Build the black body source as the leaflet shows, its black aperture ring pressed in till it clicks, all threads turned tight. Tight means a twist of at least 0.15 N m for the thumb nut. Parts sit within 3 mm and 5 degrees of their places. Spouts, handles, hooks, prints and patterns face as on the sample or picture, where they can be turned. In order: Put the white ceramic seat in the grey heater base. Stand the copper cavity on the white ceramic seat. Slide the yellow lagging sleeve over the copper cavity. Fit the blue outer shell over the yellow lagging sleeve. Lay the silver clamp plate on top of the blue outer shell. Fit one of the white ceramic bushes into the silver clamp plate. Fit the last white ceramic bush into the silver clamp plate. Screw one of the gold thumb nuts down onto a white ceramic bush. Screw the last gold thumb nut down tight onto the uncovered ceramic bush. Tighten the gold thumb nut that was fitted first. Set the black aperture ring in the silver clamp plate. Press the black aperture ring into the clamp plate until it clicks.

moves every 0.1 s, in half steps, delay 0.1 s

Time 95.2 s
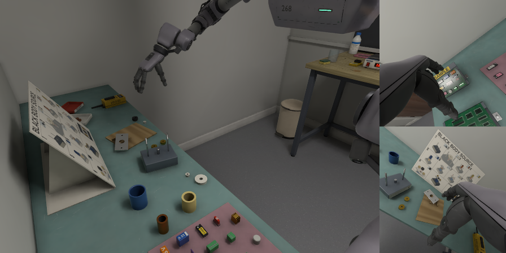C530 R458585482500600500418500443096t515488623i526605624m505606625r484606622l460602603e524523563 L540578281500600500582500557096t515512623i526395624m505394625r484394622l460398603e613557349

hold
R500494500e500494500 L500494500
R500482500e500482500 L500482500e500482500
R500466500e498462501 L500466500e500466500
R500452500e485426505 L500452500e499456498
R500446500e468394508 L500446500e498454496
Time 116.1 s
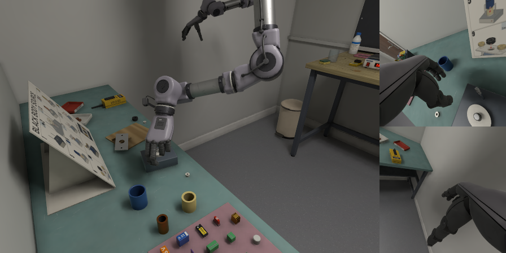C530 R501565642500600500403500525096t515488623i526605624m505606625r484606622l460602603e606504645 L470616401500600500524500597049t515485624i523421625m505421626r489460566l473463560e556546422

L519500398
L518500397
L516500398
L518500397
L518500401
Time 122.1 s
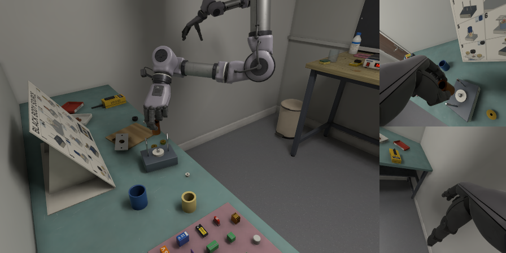C530 R501565642500600500403500525096t515488623i526605624m505606625r484606622l460602603e606504645 L467597424500600500524500597022t515474624i522437626m505437625r488457555l472460551e554553437

hold
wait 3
L500516500
L500532500
L498542501
L497544499
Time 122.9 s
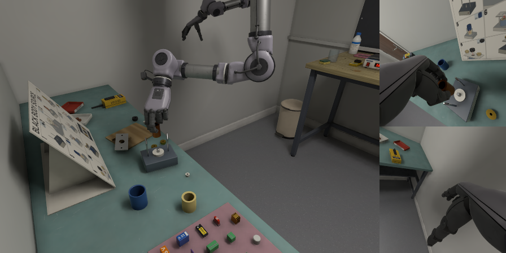C530 R501565642500600500403500525096t515488623i526605624m505606625r484606622l460602603e606504645 L467601424500600500524500597022t515474624i522437626m505437625r488457555l472460551e555553438

L498546501
L498546501
L498538501
L500532500
L500528500
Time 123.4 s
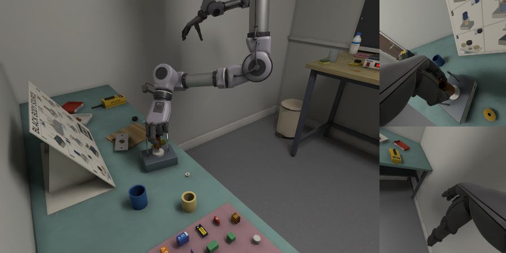C530 R501565642500600500403500525096t515488623i526605624m505606625r484606622l460602603e606504645 L466613424500600500524500597022t515474624i522437626m505437625r488457555l472460551e554554442

L500520500
L500510500
hold
hold
Lt502488497i499507498m500505498
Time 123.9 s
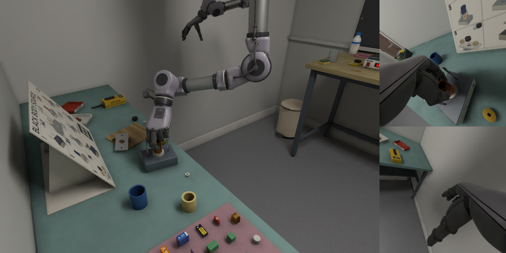C530 R501565642500600500403500525096t515488623i526605624m505606625r484606622l460602603e606504645 L467617424500600500524500597022t515474624i522437626m505437625r488457555l472460551e553554443

Lt501496499i500502499m500502499
Lt500501500i500499500m500499500
hold
Lt500501500i500499500
Li500499500m500499500
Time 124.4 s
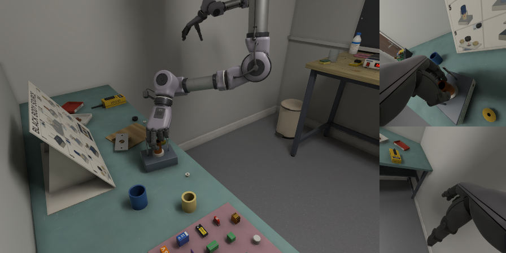C530 R501565642500600500403500525096t515488623i526605624m505606625r484606622l460602603e606504645 L466617424500600500524500597025t515475624i522435626m505435625r488457555l472460551e553554443

Lt500503500i500497500m500497500
Lt500505500i501493500m500493500r500501503l500501502
Lr500503506l500501504
L500502500t500502501r500503507l500501504
Lt500499501r500501506l500501505
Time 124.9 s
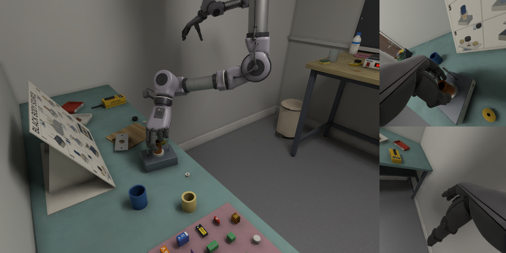C530 R501565642500600500403500525096t515488623i526605624m505606625r484606622l460602603e606504645 L466617424500600500524500597037t514480624i523428626m505428625r489459560l473461554e553554443

Lr500500504l500501504
Lr500500503l500501503
hold
Ll500500501
L500496500t500501500i500499500
L500480500t500504500i500496500m500496500
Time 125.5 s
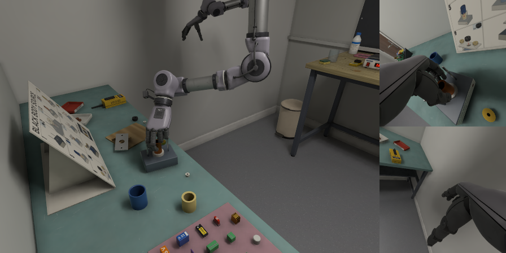C530 R501565642500600500403500525096t515488623i526605624m505606625r484606622l460602603e606504645 L466617424500600500524500597036t515479625i523427626m505427625r489460566l473462559e553554443

L502462499t500508500i501492500m500492500
L503440496t501509500i501491500m500491500
L507428488
L520440462
L534466436
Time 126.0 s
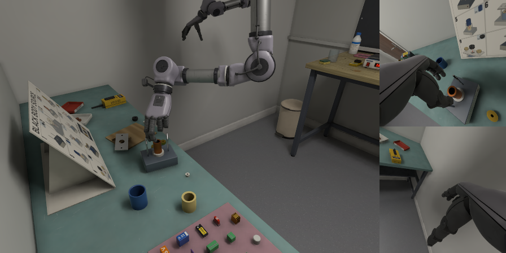C530 R501565642500600500403500525096t515488623i526605624m505606625r484606622l460602603e606504645 L468603421500600500524500597056t515489625i524418626m505418625r489460566l473462559e556552434

L544496420
L546518414
L550530413
L549530411
L549530411
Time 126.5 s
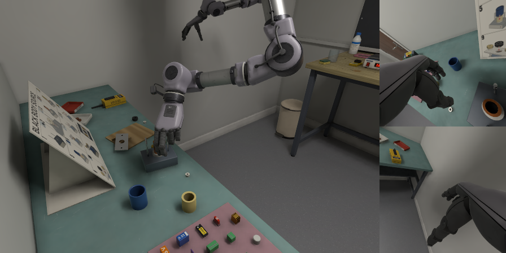C530 R501565642500600500403500525096t515488623i526605624m505606625r484606622l460602603e606504645 L479606400500600500524500597056t515489625i524417626m505417625r489460566l473462559e564540413

L548530414
L550530413
L547528416
L541526428
L534522440
